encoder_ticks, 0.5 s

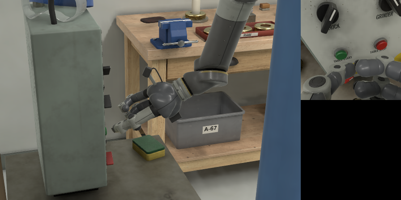R joints 72 45 -26 118 -32 -68 151, 163 -651 165, 51 -69 -51, -85 -51 -16, 0, tips 0 -3 178, 30 14 133, 0 15 132, -30 14 133. Torso joints 829. Camera 1171 -16 782, -80 -43 -41, -48 88 0
2864,2560,1747,3391,1680,1274,3767,0,0,-3,178,30,14,133,0,15,132,-30,14,133,829

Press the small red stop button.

2918,2613,1727,3271,1606,1265,3854,0,0,0,176,30,14,133,0,15,132,-30,14,133,828
